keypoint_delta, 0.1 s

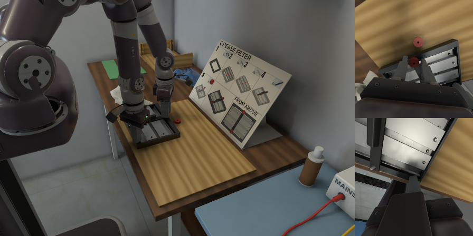R -140 568 708, -1 100 0, 85 0 -53, 0. L -43 555 861, 1 100 0, -16 0 -99, 33. Base. Camera 613, 0 56 83, 100 0 0

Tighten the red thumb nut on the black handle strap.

R500502500500499500500499500 L500501500505500499493500500 B500500500
